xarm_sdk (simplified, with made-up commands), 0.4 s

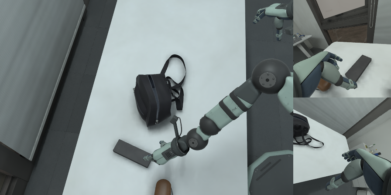R 523 45 383, 0 0 -100, 100 0 0, 81, tips 13 -10 103, 18 89 104, 3 90 105, -11 90 102. L 489 553 122, 53 8 -84, 13 -99 -1, 50, tips 13 3 105, 13 -82 105, 5 -37 63, -8 -34 56. Camera 221 711 1108, 41 -24 -88, -59 -81 -6
right.set_servo_cartesian([522.7, 44.9, 382.5, -179.9, 0.1, 90.1])
right.set_gripper_position(850)
right.move_thumb(12.5, -10.3, 103.3)
right.move_index(17.8, 89.0, 104.3)
right.move_middle(3.3, 89.6, 105.3)
right.move_ring(-10.6, 89.9, 102.2)
left.set_servo_cartesian([489.0, 553.2, 121.9, -179.5, -32.6, 7.2])
left.set_gripper_position(528)
left.move_thumb(13.0, 3.3, 104.6)
left.move_index(13.1, -81.9, 105.4)
left.move_middle(5.3, -36.8, 62.6)
left.move_ring(-8.5, -33.8, 55.8)

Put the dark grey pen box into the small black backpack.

right.set_servo_cartesian([522.6, 45.5, 382.4, -180.0, 0.1, 90.0])
left.set_servo_cartesian([510.5, 581.6, 75.5, -180.1, -38.3, 25.8])
left.set_gripper_position(525)
left.move_thumb(12.9, 3.4, 104.5)
left.move_index(13.2, -82.1, 105.4)
left.move_middle(5.3, -36.8, 62.8)
left.move_ring(-8.5, -33.8, 55.9)
